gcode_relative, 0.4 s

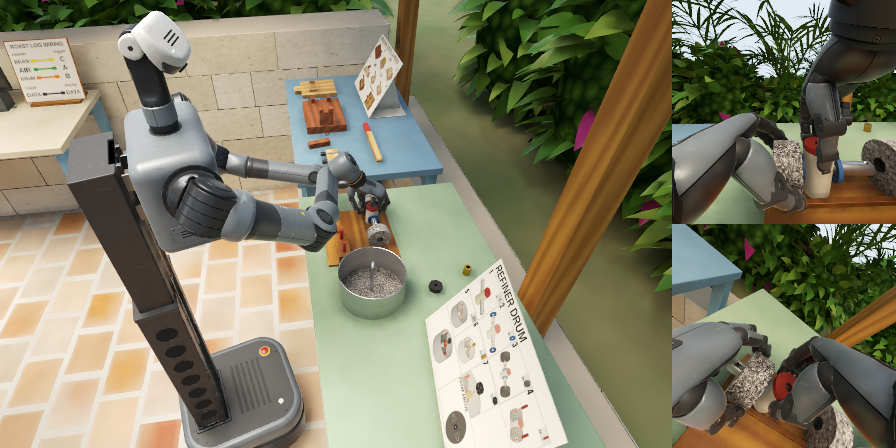R 619 85 77, -1 0 -100, 96 -29 -1, 35, tips 17 21 124, 26 71 125, 6 72 124, -14 43 56. L 630 132 54, 28 -67 -69, -94 -2 -35, 72, tips 16 -1 124, 27 -87 125, 6 -92 125, -14 -43 56. Base. Camera 84 -892 1011, 28 68 -67, 92 -39 -2

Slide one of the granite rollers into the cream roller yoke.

T1 G91 G1 X0.0 Y0.0 Z0.0 A0.0 B0.0 C0.0 S22.5
T1 M100 (thumb) -3.9 -32.9 9.9
T1 M100 (index) 1.0 17.9 5.0
T1 M100 (middle) 0.0 16.8 5.9
T2 G91 G1 X0.0 Y0.0 Z0.0 A0.0 B0.0 C0.0 S59.9
T2 M100 (thumb) -4.2 37.3 3.0
T2 M100 (index) 0.9 -19.0 1.1
T2 M100 (middle) 0.0 -16.8 1.3
